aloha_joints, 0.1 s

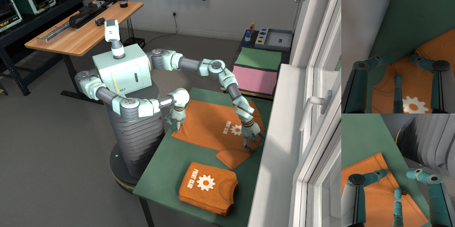R joints 90 -19 -100 81 -112 105 83, 330 173 26, -15 -14 -98, -94 31 10, 50, tips 0 -36 146, 26 15 145, -29 16 145. L joints 93 42 -112 55 -115 75 -82, 667 475 28, 26 23 -94, 23 -96 -17, 53, tips 0 38 145, 26 -15 145, -30 -17 145. Torso joints 248. Base. Camera 1298 -212 1094, -69 26 -68, 42 90 -9
[1.629, 0.729, -1.963, 0.955, -2.005, 1.306, -1.429, 0.37, 0.000, 0.038, 0.145, 0.026, -0.015, 0.145, -0.030, -0.017, 0.145, 1.568, -0.326, -1.746, 1.412, -1.950, 1.829, 1.451, 0.35, 0.000, -0.036, 0.146, 0.026, 0.015, 0.145, -0.029, 0.016, 0.145, 0.248, 0.000, 0.000, 0.000]

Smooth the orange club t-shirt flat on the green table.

[1.630, 0.724, -1.962, 0.941, -2.000, 1.309, -1.441, 0.40, 0.000, 0.040, 0.146, 0.034, -0.020, 0.147, -0.034, -0.020, 0.146, 1.570, -0.328, -1.746, 1.410, -1.948, 1.830, 1.449, 0.45, 0.000, -0.040, 0.147, 0.035, 0.020, 0.147, -0.035, 0.020, 0.147, 0.248, 0.000, 0.000, 0.000]
